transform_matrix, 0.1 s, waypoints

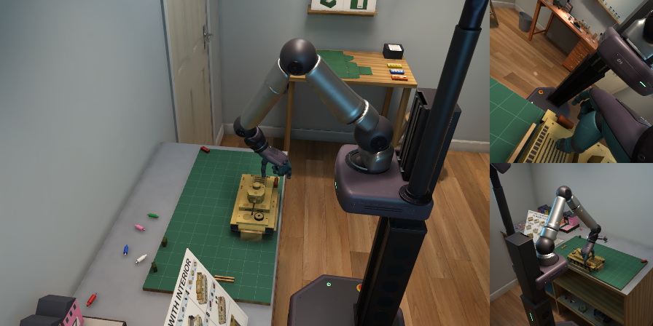R 355 -78 113, -1 0 -100, -100 -2 1, 51, tips 15 3 124, 15 93 125, 6 43 74, -10 40 66, -21 40 60. Base. Camera 291 1112 1010, 12 -81 -58, -99 -15 0
matrix: 0.019 -1.000 -0.006 0.355 -1.000 -0.019 0.001 -0.078 -0.001 0.006 -1.000 0.113; gripper: 0.051; thumb: 0.015 0.003 0.124; index: 0.015 0.093 0.125; middle: 0.006 0.043 0.074; ring: -0.010 0.040 0.066; little: -0.021 0.040 0.060
base: 0.000 0.000 0.000

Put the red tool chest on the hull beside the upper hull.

matrix: 0.123 -0.992 -0.007 0.384 -0.992 -0.123 -0.001 -0.101 0.000 0.007 -1.000 0.116; gripper: 0.042; thumb: 0.015 0.006 0.125; index: 0.015 0.087 0.126; middle: 0.006 0.043 0.075; ring: -0.010 0.041 0.066; little: -0.022 0.040 0.059
base: -0.001 0.000 0.000
